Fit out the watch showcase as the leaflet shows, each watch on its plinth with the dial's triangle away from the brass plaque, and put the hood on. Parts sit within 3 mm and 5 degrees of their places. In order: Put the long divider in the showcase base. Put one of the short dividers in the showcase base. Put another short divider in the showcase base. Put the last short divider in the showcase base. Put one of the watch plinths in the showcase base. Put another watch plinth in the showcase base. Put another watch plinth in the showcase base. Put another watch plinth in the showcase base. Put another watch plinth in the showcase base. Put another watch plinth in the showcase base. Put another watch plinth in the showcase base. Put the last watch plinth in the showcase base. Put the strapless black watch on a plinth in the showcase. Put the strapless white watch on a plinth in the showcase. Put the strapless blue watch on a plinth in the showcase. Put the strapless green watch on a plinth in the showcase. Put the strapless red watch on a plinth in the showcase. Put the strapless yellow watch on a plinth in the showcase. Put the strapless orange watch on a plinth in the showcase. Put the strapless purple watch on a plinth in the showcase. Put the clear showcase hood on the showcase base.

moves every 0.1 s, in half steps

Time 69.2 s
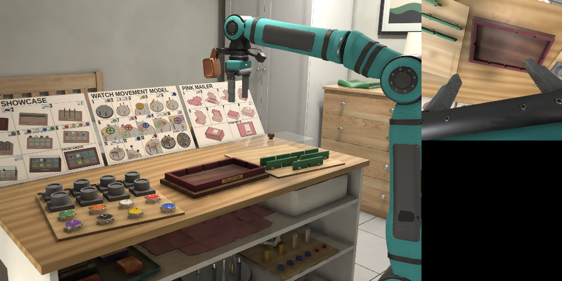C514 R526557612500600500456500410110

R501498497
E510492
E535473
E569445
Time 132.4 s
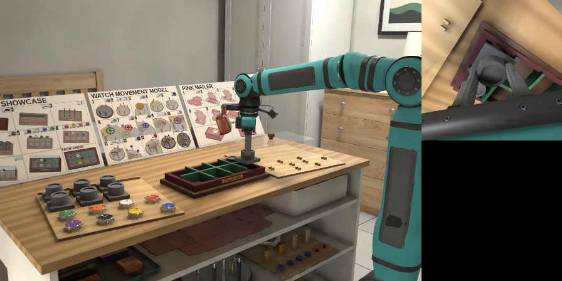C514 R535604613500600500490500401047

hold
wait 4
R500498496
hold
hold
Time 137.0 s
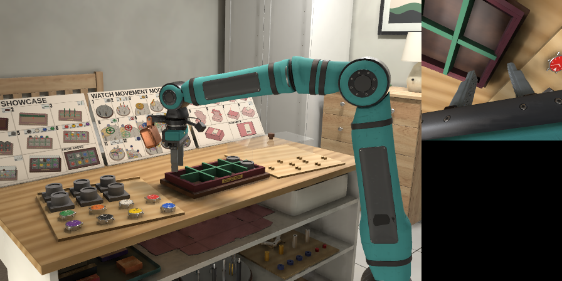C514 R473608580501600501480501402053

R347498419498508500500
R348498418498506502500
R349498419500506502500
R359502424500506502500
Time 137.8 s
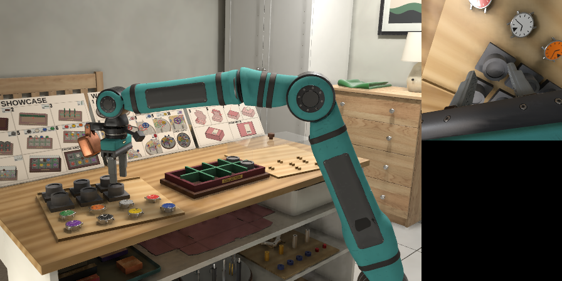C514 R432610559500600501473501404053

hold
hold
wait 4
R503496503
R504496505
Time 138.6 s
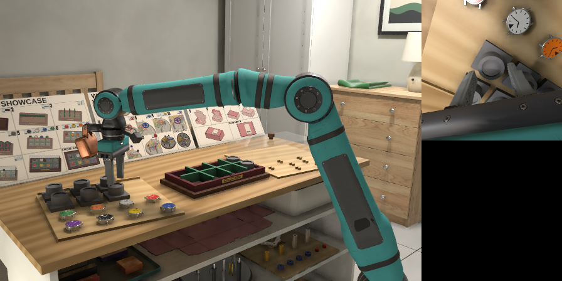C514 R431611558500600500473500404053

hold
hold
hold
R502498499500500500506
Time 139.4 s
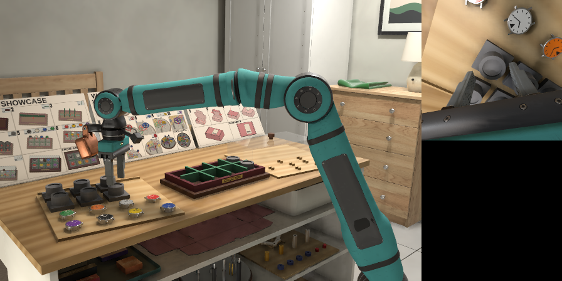C514 R431611559500600500473500404059

R502528499
R502526501
R502518501500502500500
R502508501
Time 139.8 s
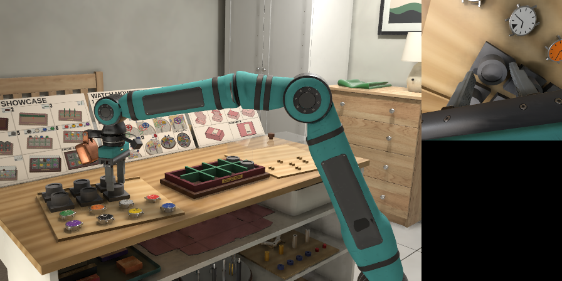C514 R431616559500600500473500404059

hold
hold
hold
R502498501500500500485
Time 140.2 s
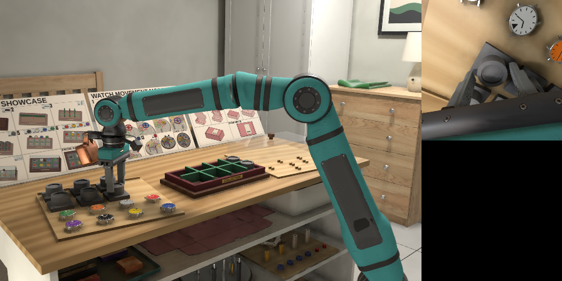C514 R431617559500600500472500404059

hold
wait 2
R502496499
R502486499500500500496
R504470501
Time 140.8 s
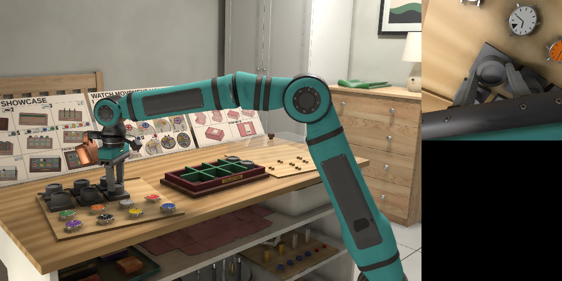C514 R431616559500600500473500404047

R505442503
R512420507
R529424521500498500500
R555444538500496500500
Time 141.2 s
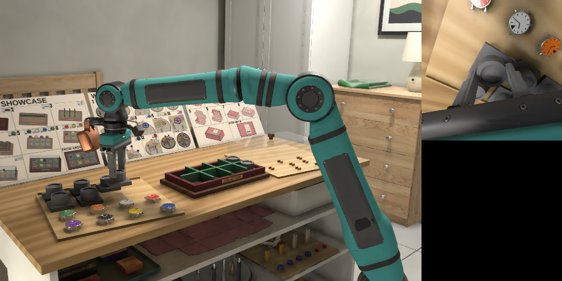C514 R434605560500600501473501404047

R584468561500494500500
R609484580500492500500
R629492594500492500500
R637496599500492500500
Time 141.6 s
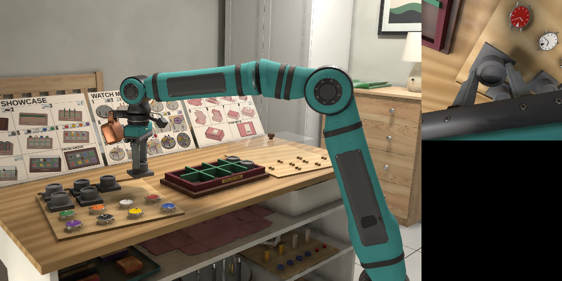C514 R451603573500600500477500403047

R642496599500492500500
R640496599500490500500
R641498600502490500500
R641498600502490500500
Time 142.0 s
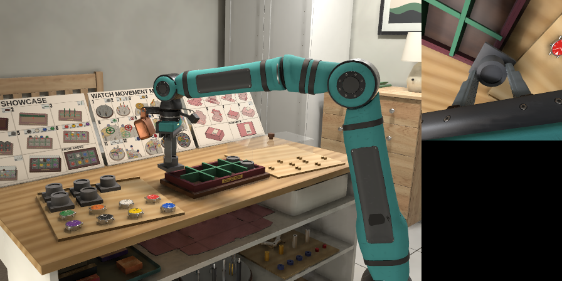C514 R473603590499600500482500402047

R641498601502492498500
R639496599502492498500
R636498597502492498500
R627498592502492500500
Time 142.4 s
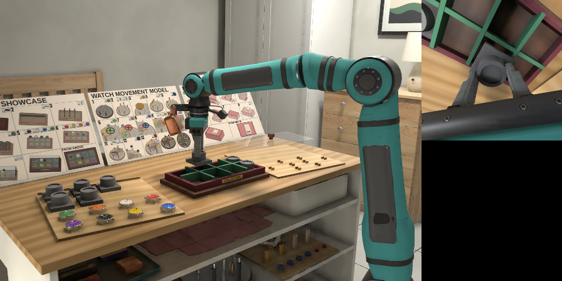C514 R495603606500600500487500401047

R608502576500492500500
R582506558
R551508536
R526508519
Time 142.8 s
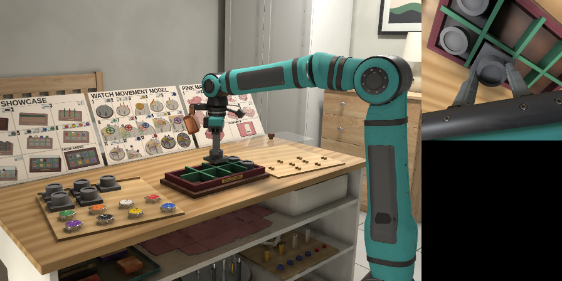C514 R508604615500600500490499401047

hold
hold
hold
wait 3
R499498494
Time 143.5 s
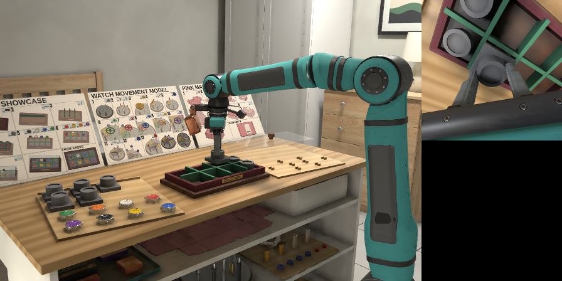C514 R509605616500600500490500401047

hold
hold
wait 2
R502500498502500500500
R502502498
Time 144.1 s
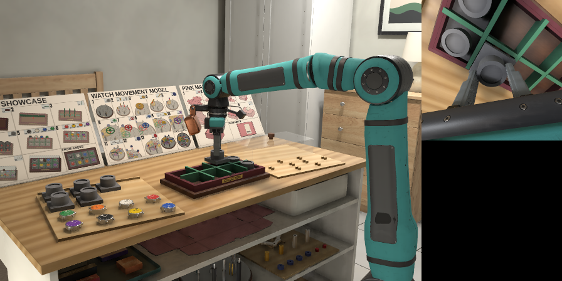C514 R509605615500600500490500401047

R502506498
R500510498
R502514498
R502516496
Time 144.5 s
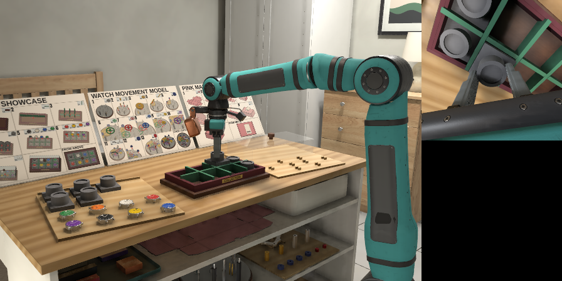C514 R509607615500600501490501401047

R504520496
R502524498
R502528498
R500528500
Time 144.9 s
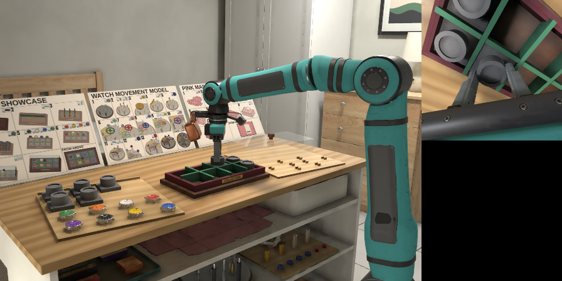C514 R509611615500600501490501401047

R500522498
R502514498
R502508498
hold
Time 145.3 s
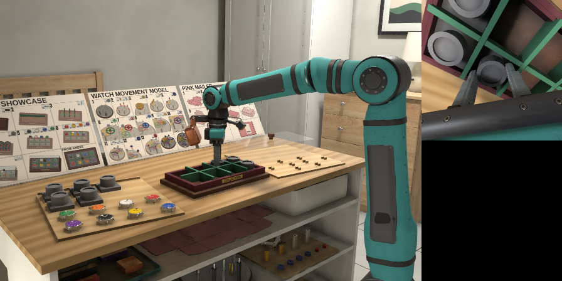C514 R509614615500600501490501401047

hold
R500500500502500500514
R500500498502500500506
hold
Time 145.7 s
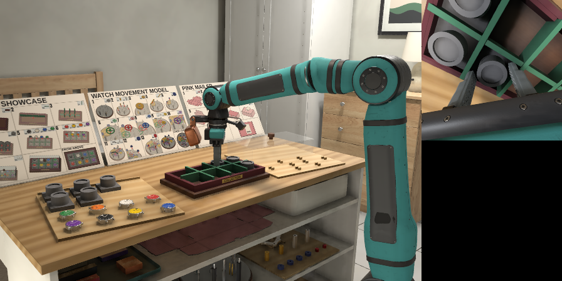C514 R509614615500600501490501401053

R502498498
R502496498500500500500
R502486498
R500478498498500500500
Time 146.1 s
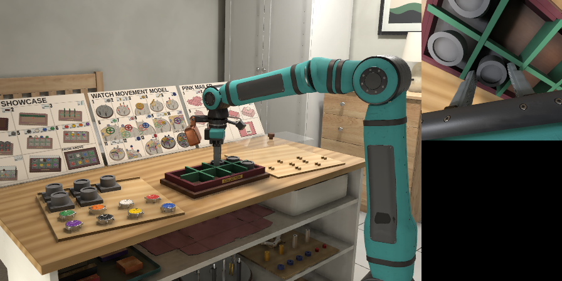C514 R509614615500600501490501401053

R500466498
R493462495
R474470487
R451482477500502500500
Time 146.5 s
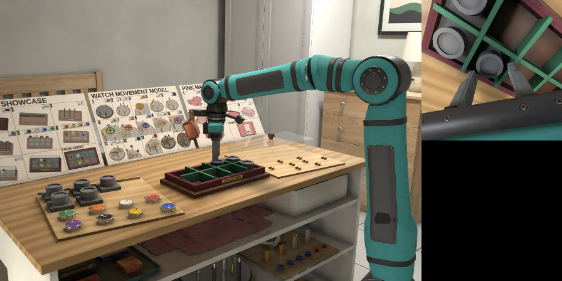C514 R508609614500600500490500401053

R416494463500504500500
R388496452500506500500
R366498441500508500500
R357496435500508500500
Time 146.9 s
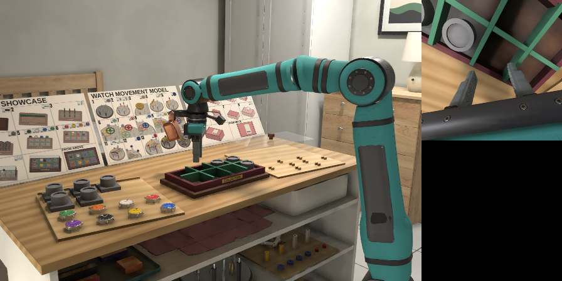C514 R489608607501600500486500401053

R352498433500510502500
R351498433500508502500
R349498433500508502500
R350498433500508502500
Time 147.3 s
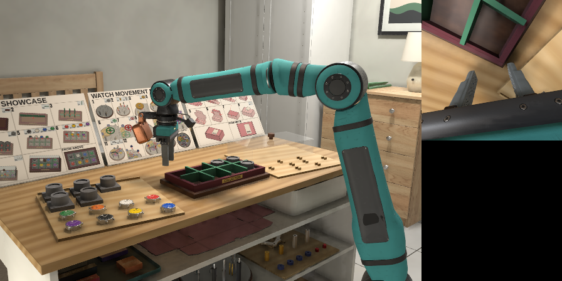C514 R464608596501600501481501402053

R349498432498508502500
R350498434498510502500
R351498435498510500500
R357500438500508500500
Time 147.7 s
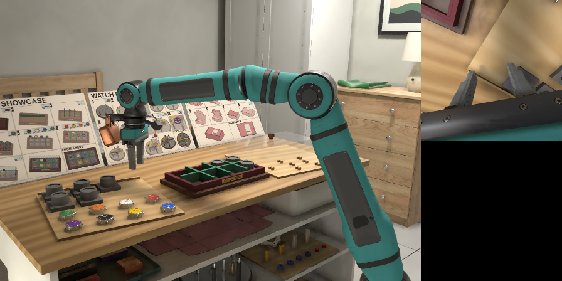C514 R439608585500600500476501403053

R371506443500506500500
R393512451500506502500
R427512467
R457510480
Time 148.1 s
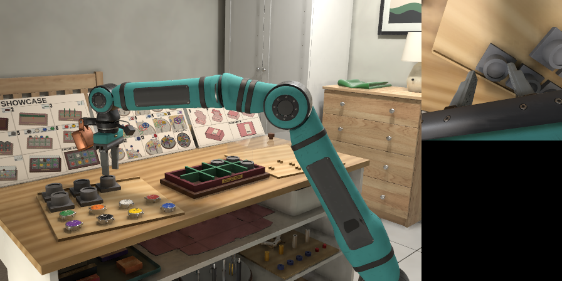C514 R423610578501600501473501404053

hold
hold
R500498500
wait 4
R503498503
hold
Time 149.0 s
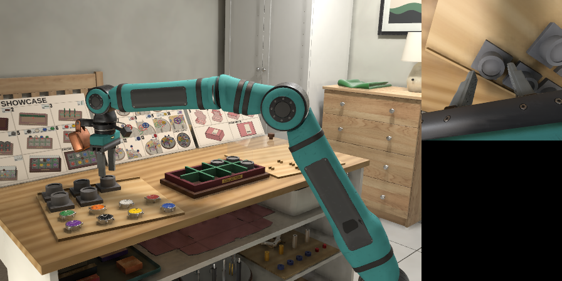C514 R421611577500600501473501404053

hold
hold
hold
R502496499500500500506
hold
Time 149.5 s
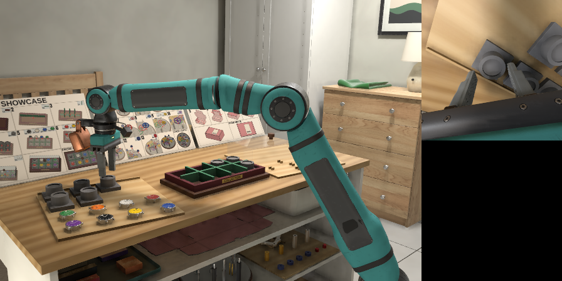C514 R421611578500600501473501404054

R502502499
R502508499
R502520501
R502528501
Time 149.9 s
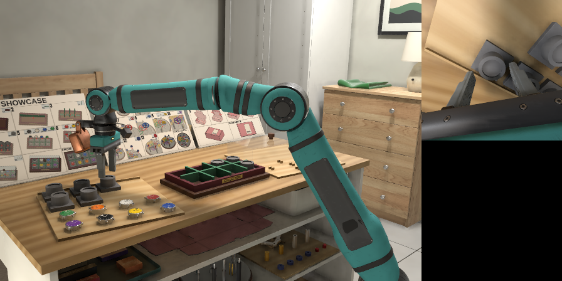C514 R421612578500600501473501404059

R502526501
R502518499
R504508499
hold
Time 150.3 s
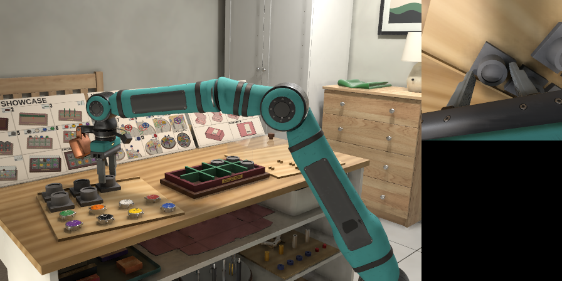C514 R421616578500600501473501404059

hold
hold
R502498499498500501485
hold
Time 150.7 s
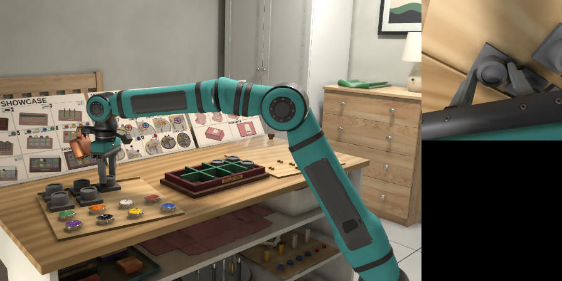C514 R421617577500600500473500404047

hold
R502496501500500500500
hold
R502486501500500500496
R502472499
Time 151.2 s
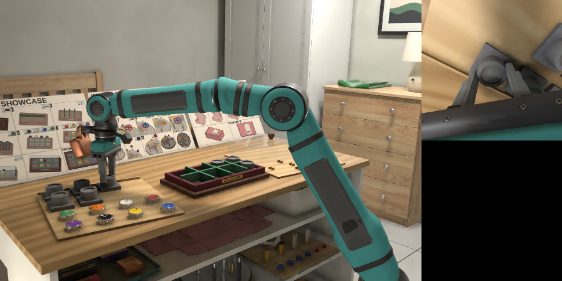C514 R421616578500600500473500404047

R504442501
R511420501
R531416508500498500500
R558430513
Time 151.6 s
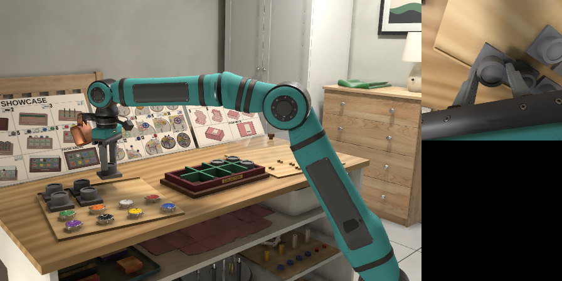C514 R423605578500600500474500404047

R595456521500496500500
R626478530500494500500
R648490535500492500500
R660494537500492500500
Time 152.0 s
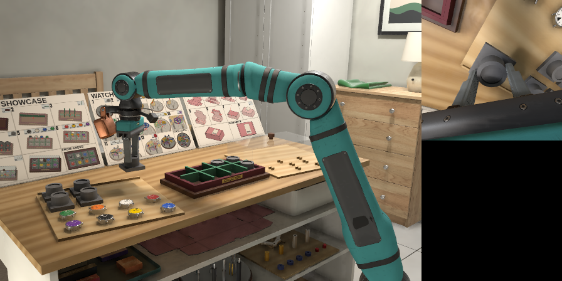C514 R440601582500600500476500403047

R663496536500492500500
R664498535500492500500
R664498537502492500500
R663498537502492498500
